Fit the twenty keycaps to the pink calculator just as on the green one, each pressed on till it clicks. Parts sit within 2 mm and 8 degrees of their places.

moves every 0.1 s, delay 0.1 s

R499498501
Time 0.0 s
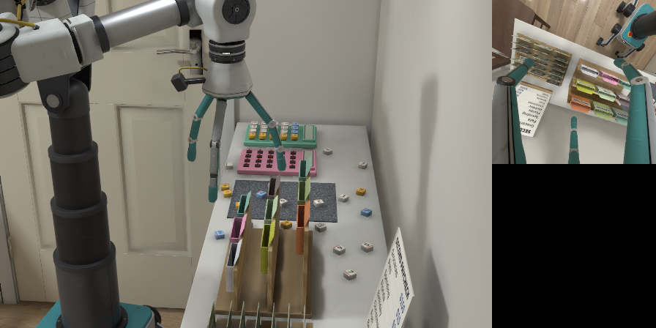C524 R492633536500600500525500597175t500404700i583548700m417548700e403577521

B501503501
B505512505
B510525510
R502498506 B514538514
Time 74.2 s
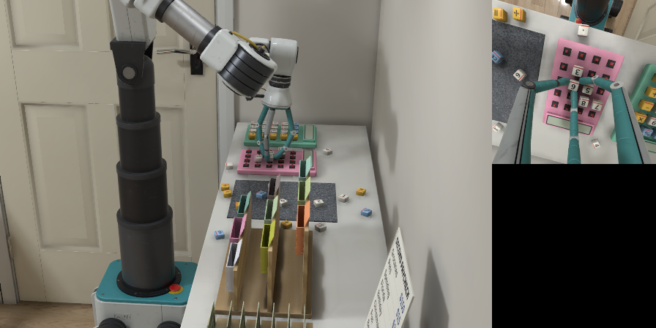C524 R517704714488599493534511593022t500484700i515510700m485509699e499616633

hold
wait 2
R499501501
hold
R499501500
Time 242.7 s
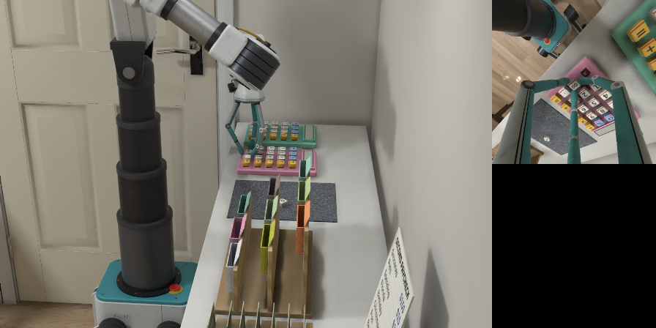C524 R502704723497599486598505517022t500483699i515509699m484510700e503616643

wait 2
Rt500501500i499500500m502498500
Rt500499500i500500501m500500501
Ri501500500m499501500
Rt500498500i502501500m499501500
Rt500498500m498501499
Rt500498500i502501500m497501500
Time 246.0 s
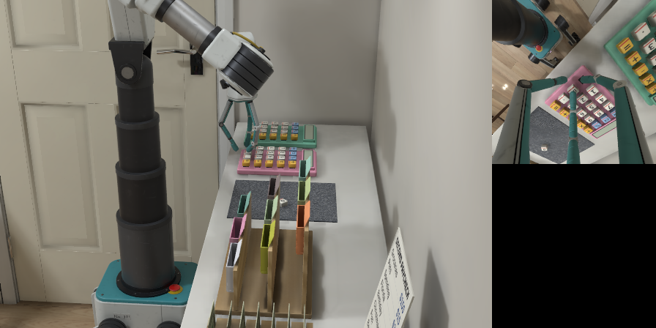C524 R498702727502600499598498518032t500477700i520511699m481510701e500618639

R508479473502508502500m498510504
R515477456501514501500m496506501
R519479441501518501500m500495496e481477438
R522484431500521500500m501493495e475475433
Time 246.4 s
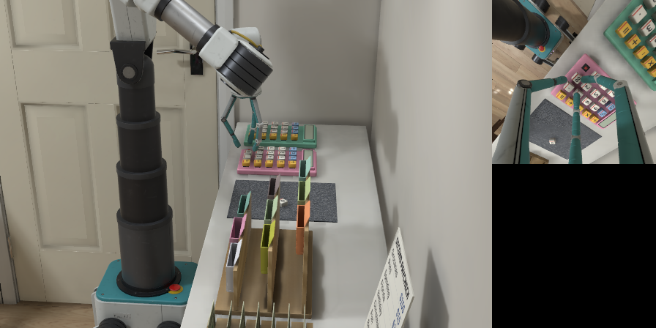C524 R501696719500600500600500508037t500477700i520511699m479520704e499615631

R524489426500523500500m501494496e469473433
R525493424500524500500
R525498424500524500500
R525503424500524500500
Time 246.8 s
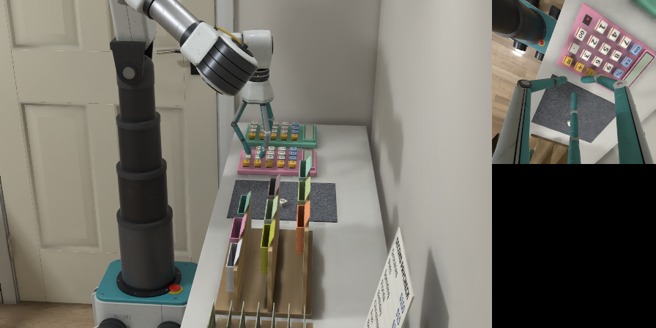C524 R509693696500600500599500484033t500477700i520511699m480512700e490607610

R526507425499523500500
R526511425499523500500e462479460
R524514431499522500500e466483468
R521516439500519499500e471485475
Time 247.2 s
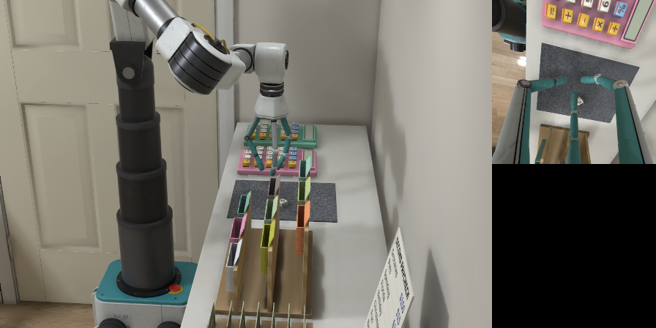C524 R517696672500600500591500459033t500477700i520511699m480512700e477601595

R516518453500515499500
R510519468499510500500
R505516482499506500500
R502512492
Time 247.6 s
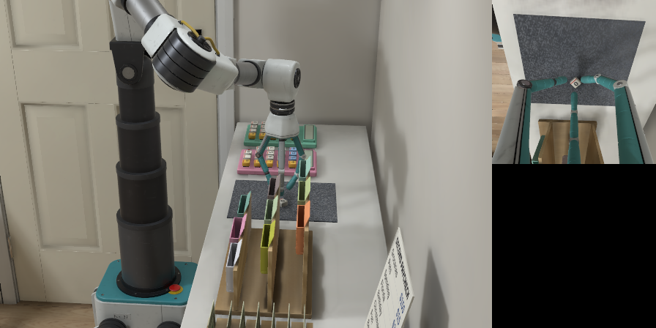C524 R522702657500600500584500445033t500477700i520511699m480512700e470598589

hold
hold
hold
hold
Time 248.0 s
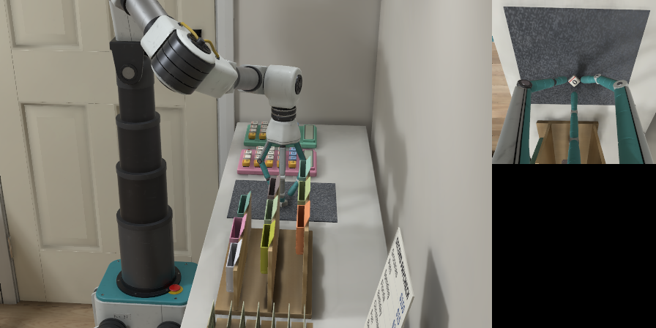C524 R523704655500600500583500444033t500477700i520511699m480512700e469599589

R499502501
R499504501500501500500
R499508501
R499509501
R499510501
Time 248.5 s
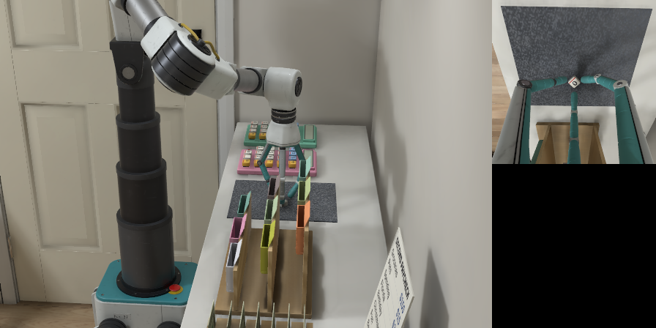C524 R523706655500600500582500443033t500477700i520511699m480512700e469599589

R499508501
R500506501
hold
hold
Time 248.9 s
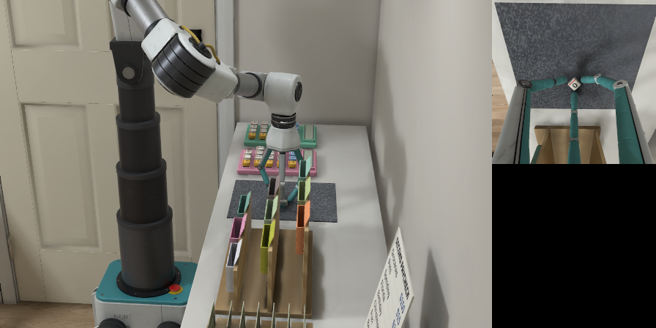C524 R523709655500600500582500443033t500477700i520511699m480512700e469601590

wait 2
Rt500505500i496498500m504497500
R499499501
Rt500505500i496498500m504497500
Rt500505500i496498500m504497500
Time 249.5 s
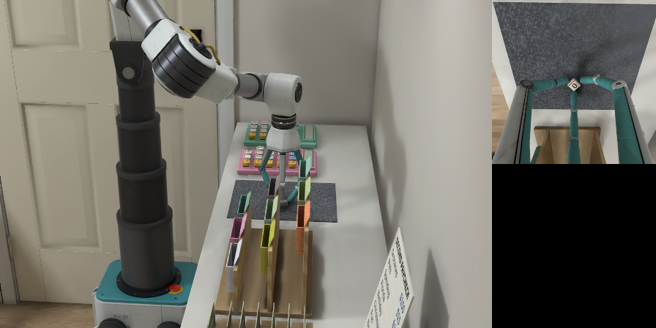C524 R523709655500600500582500443026t500481700i517510699m483510700e469601590

Rt500505500i496498500m504497500
Rt500501499i499499499m502499499
Rt500503498i497498498m504498498
Rt500503499
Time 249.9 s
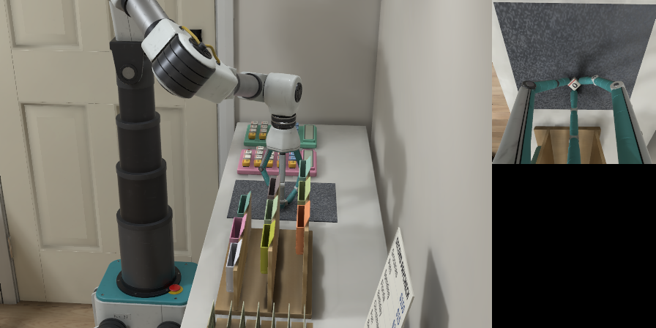C524 R523709655500600500582500443023t500483700i516509699m484509700e469601590

R499498501
R499495501i497499500
R498490504
R497483509500498500500
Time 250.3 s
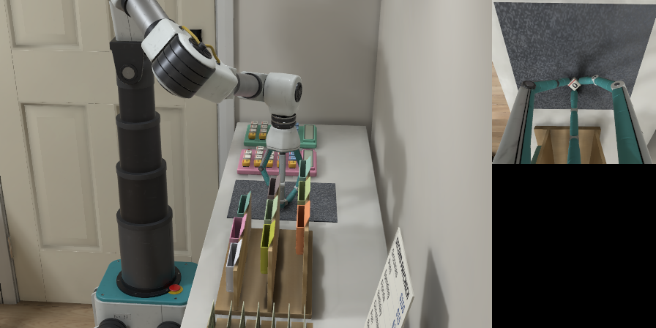C524 R523708655500600500582500443022t500484700i516509699m485509699e469601590

R494478521500494500500
R490475537500489500500
R485476555500484500500e523504516
R481478569500480500500e532509525
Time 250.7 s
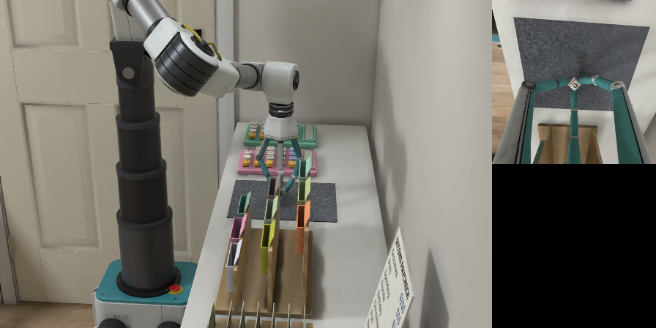C524 R520701665500600500587500451022t500484700i516509700m485509699e473601592

R478480577500478500500e538512534
R477483581500476500500e541515542
R476487583500476500500e541518549
R476491584500475500500e541519556
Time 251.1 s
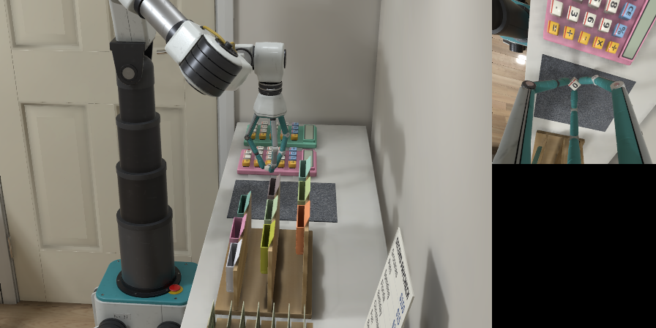C524 R515697686500600500596500471022t500484700i516509700m485509699e482604600

R476495584500475500500e540519562
R477498583500475500500t500502499i496498498m503497499e537518567
R478502579500477500500e531517567
R480504571500479500500e525515563
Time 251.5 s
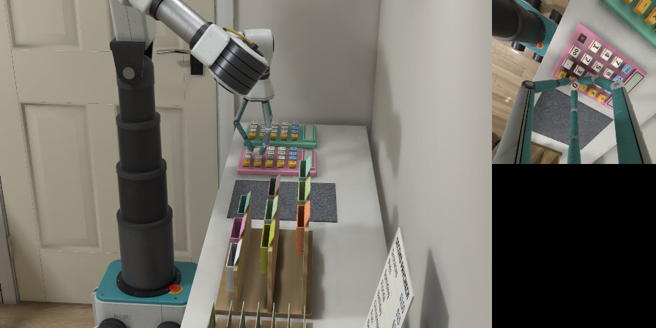C524 R508695712500600500600500497022t500483700i515509699m485509699e496610620

R483508558500483500500e517513552
R487510541500488500500i497499499e509510537
R492512525e503508522
R496510513
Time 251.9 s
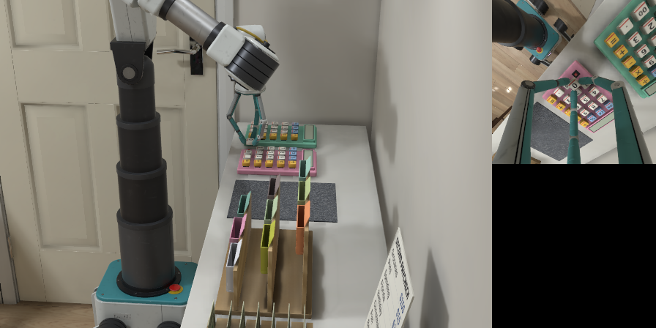C524 R503698729500600499599500515022t500483699i515509699m484509699e503615638

R498508506501499499500
R498505502
R498503501
hold
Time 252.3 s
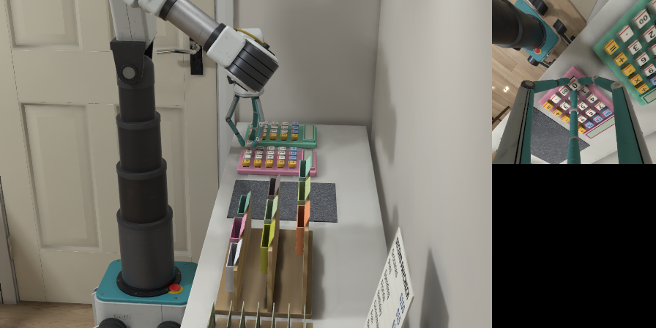C524 R502701731501600500599499517022t500483699i515509699m484509699e502616641

hold
hold
R500501501499499500500
R500502501499498500500
R499504501
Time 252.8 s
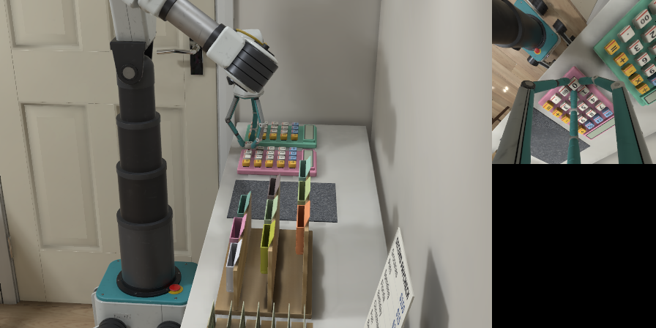C524 R502701731501600500598500517022t500483699i515509699m484509699e502617641

R499504501
R499505501
R499504501
R499504501
